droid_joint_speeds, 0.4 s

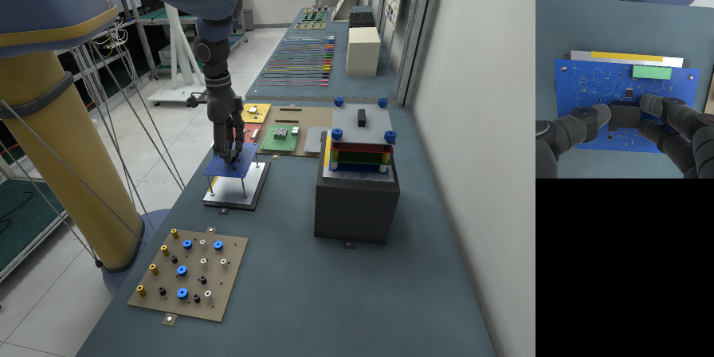R joints 82 62 -114 125 -66 -21 77, 504 -353 110, 0 0 -100, 30 96 0, 30, tips 0 -27 176, 15 26 178, -15 26 178. Torso joints 901. Base. Camera 570 -1029 538, 3 78 -62, 99 -10 -7

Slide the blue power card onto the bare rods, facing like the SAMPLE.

[-0.11, -0.06, -0.08, -0.12, 0.17, -0.08, -0.11, 0.90, 0.000, 0.000, 0.000, 0.000, 0.000, 0.000, 0.000, 0.000, 0.000, -0.002, 0.000, 0.000, 0.000]
